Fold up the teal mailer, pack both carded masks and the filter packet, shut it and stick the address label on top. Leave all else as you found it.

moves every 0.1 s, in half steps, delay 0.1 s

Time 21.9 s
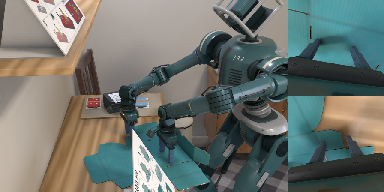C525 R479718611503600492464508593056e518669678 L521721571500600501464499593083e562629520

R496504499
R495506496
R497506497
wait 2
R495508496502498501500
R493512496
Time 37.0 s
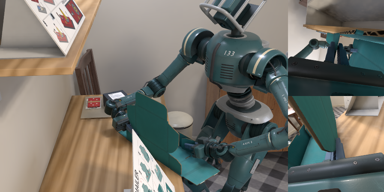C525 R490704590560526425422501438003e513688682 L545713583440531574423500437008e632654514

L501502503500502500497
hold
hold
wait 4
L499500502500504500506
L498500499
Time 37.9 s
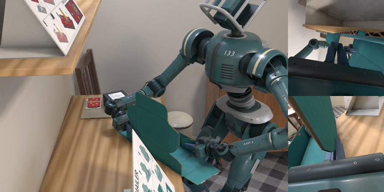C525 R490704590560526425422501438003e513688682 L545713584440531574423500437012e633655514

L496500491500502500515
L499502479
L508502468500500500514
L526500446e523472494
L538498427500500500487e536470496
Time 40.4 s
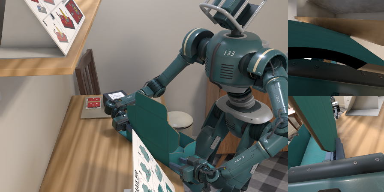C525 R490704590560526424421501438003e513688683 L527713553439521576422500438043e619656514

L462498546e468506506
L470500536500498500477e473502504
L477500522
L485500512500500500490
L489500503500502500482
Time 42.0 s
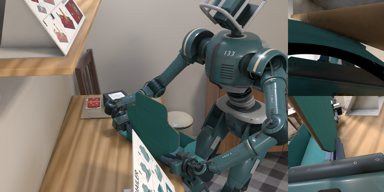C525 R490704590560526425422501438003e513688682 L520712559439521576422500437035e614657516

L547500453498500499496
L564500443495500497500
L572498445490500493482
R499500502496500498500 L580498447483502489500
R496498503493500496500 L583500449473504486488e561442487
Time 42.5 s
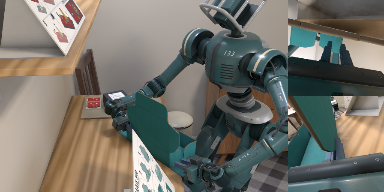C525 R490704590560525424422501438003e513688682 L536712546440529574422499437018e628650512

R495498504492500494500 L587504451465506481500
R495498504492500494500 L585508454457508480489
R497500505491500495500 L583512458452510479500
R497500505491500495500 L576514463454510480500
R498502504494500495500 L556530471464508483500
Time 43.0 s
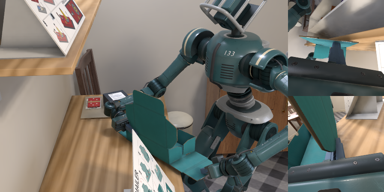C525 R489703591561518423422501438003e513689682 L558714534452564560417490445000e644635512

L533542484477506488500
L502532510
R499506502 L478512534500502500500
L469492538501504507500
L473484531498510512500
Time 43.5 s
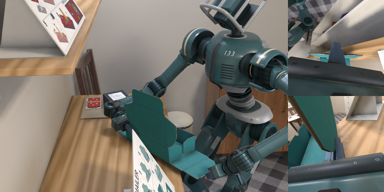C525 R489703592562518423422501438003e513688682 L559719537456571555415487449000e643636511

L479474523493518517500
L486464518489524521500
R505500494496500498500 L487458516487526525500
R506502492499500502500 L486458518488526523500
R507502490503502504500 L485456519486526522500
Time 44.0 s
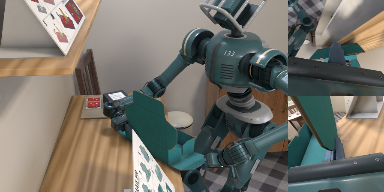C525 R489704592562520424422501437003e513688682 L555710542454568557411467468000e644635512

R507502490504502505500 L483454520483526523500
R505502494506502505500 L480454526481526519500
R503502495505502507500 L474452532480526517510
L473458538478526516507
R501504498504502505500 L475464539478526516509
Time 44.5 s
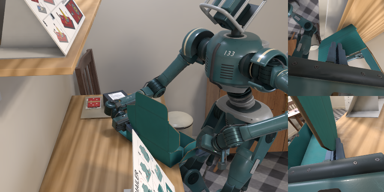C525 R490704590561524424422501437003e513688682 L550698549455570555415448497004e643632511

L477474540478526516500
L475482539479526514520
L473488538479526514500
L473496534478526511517
L478502529478528511500
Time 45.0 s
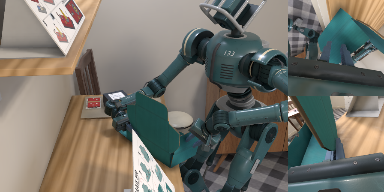C525 R490704590561524424422501438003e513688682 L543694559459575551425440528034e633629510

L481504524477528510517e454482498
L484508518476526508500
L484512514476526503516
L485518510474524498500
L484520510471522494512
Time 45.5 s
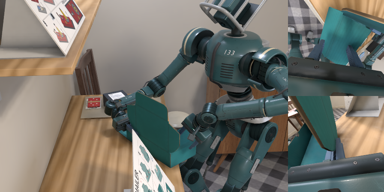C525 R490704590561524425422502437003e513688682 L538696564466584542438446557063e620625510

L489522508470518489500
L489520508472514485500
L492522507472508481500
L494522508469502477495e417472529
L494524508468500479500e416474535
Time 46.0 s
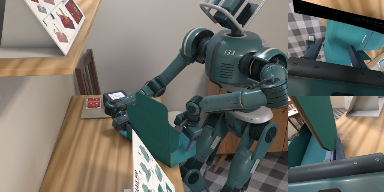C525 R490704590561524425422501437003e513688682 L536702566483596521440473575071e601619515

L492526507468500483490e421480538
L495530502468498492500e430486540
L495532497465498502489
L495530493465498511500
L497528489467498516485
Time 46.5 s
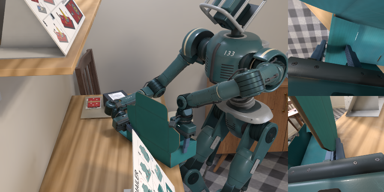C525 R490704590561525424422501438003e513688682 L534709566486599491437499578050e584615525

L499526488469498520500e476518512
L503524486471498521483e485536503
L504518484473496522500
L503516486475496523500
L504524484480498517497
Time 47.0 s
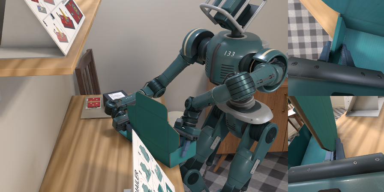C525 R490704590560525424422501438003e513689682 L534713563468588466435506576028e579620528

L507536481486498509490
R498504499 L509536482492496503490
L509536482495494497490
L509532482495494493490
L511526483493492492490
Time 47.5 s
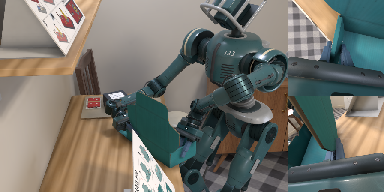C525 R490704590560525424422501438003e513688682 L534713563460584464436503577023e579622527

L511522483
L511518483491492491490
L511516483493492492490
L510516485491492491490
L510516485491492491490
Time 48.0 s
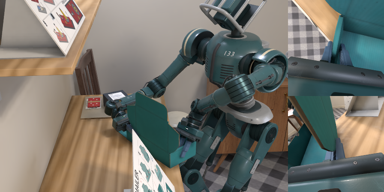C525 R490704590560525424422501438003e513689682 L534713562459584464436502577019e580622527

L510516485492492489490
hold
L509516487490492488491
L509516487490492488491
L507514486490492488491
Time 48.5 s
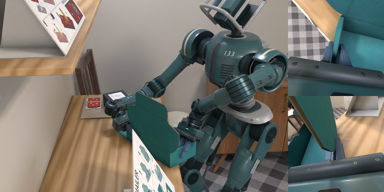C525 R490704590560525424422501438003e513689682 L534713562459584465436501577016e580622526

R500502500 L507510486490494488500
R501500503501504503500 L506506485490496488500
R502500505501506503500 L504502484490498488500
R504500509501510503500 L499502484492502489493
R505500512501512503500 L497504485492504489493e502506496
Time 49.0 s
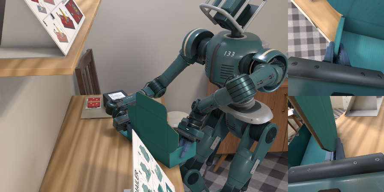C525 R491704591557525422419501441003e514690685 L534713561459584465439503579010e581621526

R505500512502512501500 L496502487493506492495e505510494
R506500510502510501500 L496504487495504493495e505510496
R504500509501508503500 L497504489495502493495e501508498
R503500506501506503500 L498504490495500493500e493500505
L500504491e489498508
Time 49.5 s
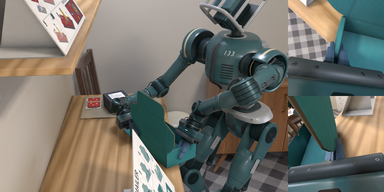C525 R492704593550525417414501448003e518692691 L533713559456584468446504584010e585623523

R501500503
hold
hold
hold
B500502497
B501506492
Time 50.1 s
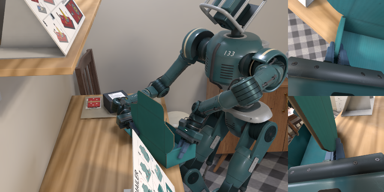C525 R492704594550525417414501449003e519692692 L532713559456584469447504585010e585623523

B502511486
B503515480
B503519475
B503523470
B504526466
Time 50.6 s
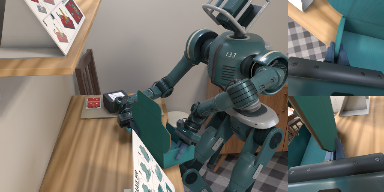C525 R492704595543525413410501456003e526692691 L529713558453584472454504589010e579623517

B505529461
B506531457
B507534455
B507536453
B507537450
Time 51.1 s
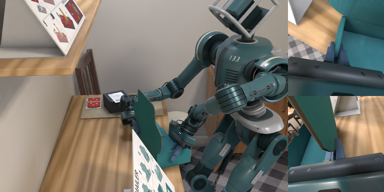C525 R492704597529525408404501470003e541692686 L523713554450584480468504595010e565623506

B507538448
B507538448
B507539448
B507538449
B507537450
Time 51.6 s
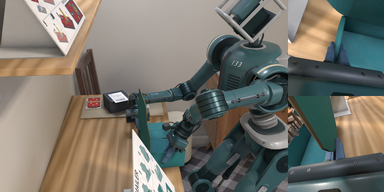C525 R493704601509525404400501491003e558692679 L514713552446584491489504599010e547623497

B507535453
B507533456
B506531459
B505528462
B504525466
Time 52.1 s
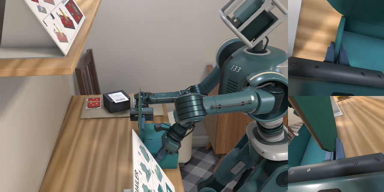C525 R493704603495525403400501505003e570692670 L508713552446584499503504600010e531623492

B503521472
B503517477
B502513482
B501509488
B501505494
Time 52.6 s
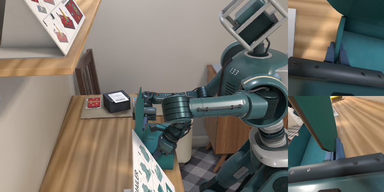C525 R494704604487525404401501513003e576692664 L504713552446584503511503599010e522623491

hold
hold
hold
R500500500500500500500 L500502500500500500507
L500512500498498500500
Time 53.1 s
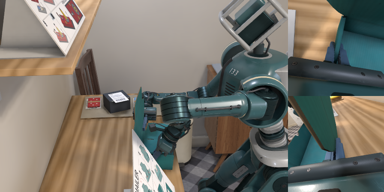C525 R494704604487525404401501513003e576692664 L504713552446584505512502599009e522623490

L497524496494496499500
L498534498494496499507
L497542496494494499507
L497546494493494497507
L497546494493494497507
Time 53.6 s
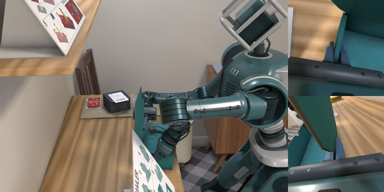C525 R494704604487525404401501514003e576692664 L504718552446584502510504599013e521626492

L497536494
L497530494494496501507
hold
hold
L497520496498498502490
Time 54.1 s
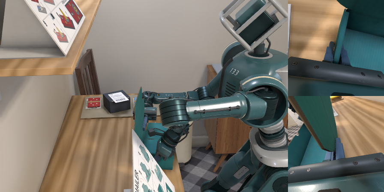C525 R494704604487525404401501514003e576692664 L504719552447585501510505599013e521627493

R498500498500500500511 L498514498502500502500e502518489
R498500500 L498506500507502503500e506518478
R500502508502498502513 L500500500503502504495
R503508536 L500500500501502504495
R507516566 L498500500499502504495
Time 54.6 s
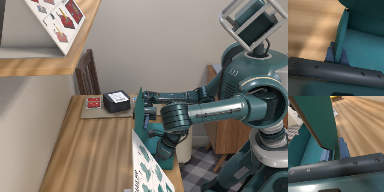C525 R494705607488526404401500513018e576692666 L504718552448585507513499599009e522628488

R510520590498500500500 L498500498498500502495
R508518600496500501489
R494514593494500501500
R479512569494500501488
R470514514494500501500
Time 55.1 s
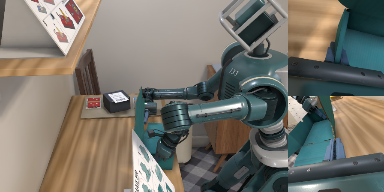C525 R494709630487522403401500513000e575687671 L504718552448585507512499599009e522628488

R475518464498498498507
R508512458
R539504480500500500519
R545502489
R529500482500502500520
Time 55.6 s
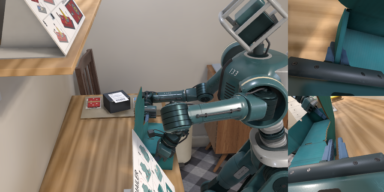C525 R497711624488521403401500512019e578690670 L504718552448585507513499599009e523628488

R515500473500500500500 L500502500
R506500470500500500515
R497502464
R492502457
R491500445
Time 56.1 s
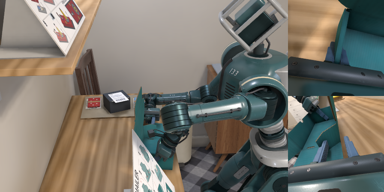C525 R498712615488521403401500513043e580692668 L504718552448585507512499599009e523628488

R492498436500500500489e491514467
R492500440
R493500453500500500478
R494500471
R493500483498500500483
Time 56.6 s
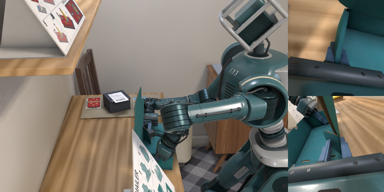C525 R496711603488521403401500512019e577695661 L504718552448585507512500599009e522628488

R490500492
R491500496500500500500
hold
hold
R498500498500502502497
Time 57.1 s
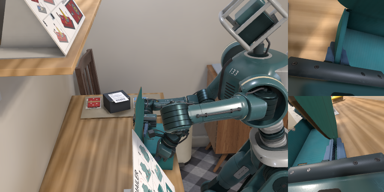C525 R494711602488521403401500512007e576694660 L504718552448585507512500599009e523628488

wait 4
R498500498500502500500
hold
R500500500500502500507
hold
R503500506500502500519
R507502517
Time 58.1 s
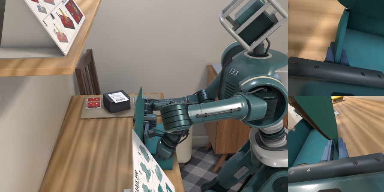C525 R494711602488521403401500512022e576694660 L504718552448585507512500599009e522628488

R511502535500500500519
R514502558
R525500577502500500492
R549498582506500499500
R570498578508500498482
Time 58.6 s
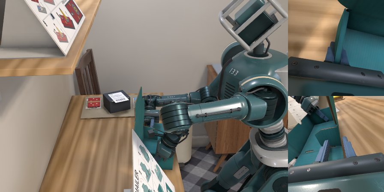C525 R503711620488524404401500513024e583692669 L504718552448585507513499599009e522628488

R586500563508500498500
R598500540506500499492
R607500514504500499500e606488532
R609500497502498500497e606486522
R610500491504498499500e605478518
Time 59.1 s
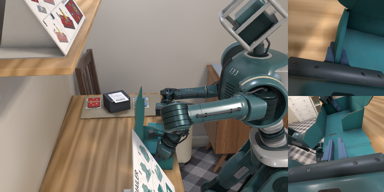C525 R527711626487528405401500513007e609689680 L504718552448585507513499599009e522628488

R609500487504498499493
R608500481
R576502471502500500500
R518502456
R470504461
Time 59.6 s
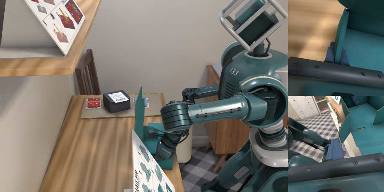C525 R548712619487531406401500513000e629683681 L504718552448585507513499599009e522628488

R445504490
R437504512500500500510
R436500517500500500508
R446500506500500500518
R460500496
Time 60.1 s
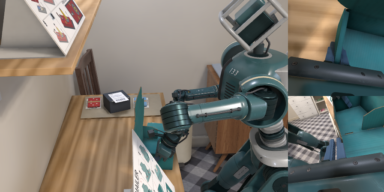C525 R533712619488531406401500513007e614688680 L504718552448585507512500599009e522628488

R475502487500500500526
R484500481
R491500475500500500521
R497500472
R497500462
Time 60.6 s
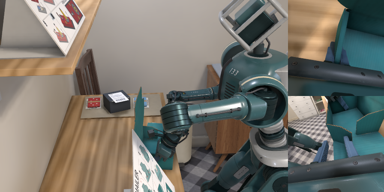C525 R529712614488531406401500512047e610691677 L504718552448585507512500599009e522628488

R494500448
R492498436
R489500433
R493500442500500500485
R499500462
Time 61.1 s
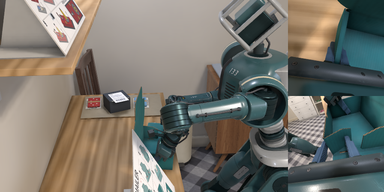C525 R527712599488531406401500512046e605695672 L504718552448585507513499599009e522628488

R506500478500502500472
R508500488
R511500494500500500490
R509500496500500500490
R508500498500500500489
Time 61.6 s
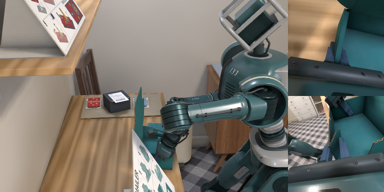C525 R529712595488531406401500513013e607695671 L504718552448585507513500599009e522628488

hold
R500500500500498500497
hold
hold
hold
hold
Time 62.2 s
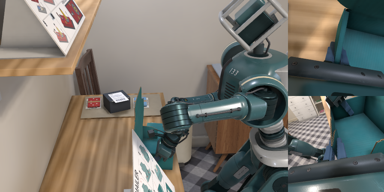C525 R529712595488531406401500513008e607695671 L504718552448585507512500599009e522628488

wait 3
R502500500
R504498501
hold
R504498501
hold
hold
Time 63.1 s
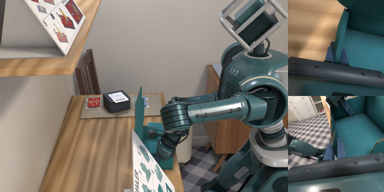C525 R530712596487531406401500514008e608695672 L504718552448585507512499599009e522628488

R496500501498496500506
R492502502498496500520
R491502506
R492500512500498500521
R494500532e499496506
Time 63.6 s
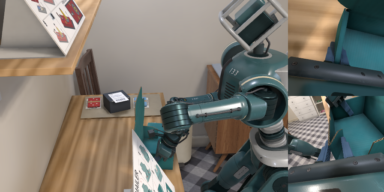C525 R528712597489530405401500512037e606695672 L504718552448585507513499599009e522628488

R494500552e505490513
R494500573504500499500e505482526
R490498585506500499487
R485496591510500500500 L498502498502500502500
R480494594516498501479 L497502496506500501500e509518474
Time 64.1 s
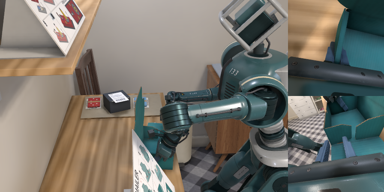C525 R526712616489535407401500512028e607690678 L504718552449585508513499599009e523628488

R476498596527496503500 L497502496511500502500e510518467
R473504601536494505488 L498500498513500502500
R471512600544490508500 L498502498513500502500
R472518595549488511494e478474521 L498502498510500500500e515518471
R478532576541490510500e475474519
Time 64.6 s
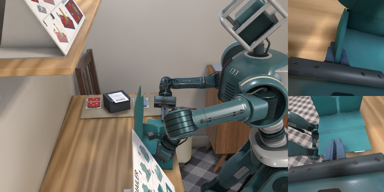C525 R519713642492563423400491504000e599680688 L504718552450585515512490599009e526631481

R483544548530492506500
R488532502
R490510461500498502500
R494492450495496507500 L498500500503500504500
R496484460496492511500
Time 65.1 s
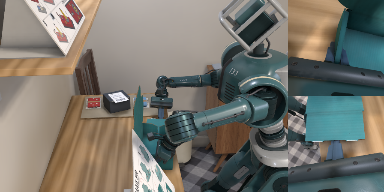C525 R516718642492571430401486498000e596679688 L504718552450585516512489599009e526632480

R498474470495484517500
R499466476494476524500
R499462476497474527500 L500500508501502504500
R499458476499474527500 L500500508497502505500
R499456474499472527500 L500502508494500503500
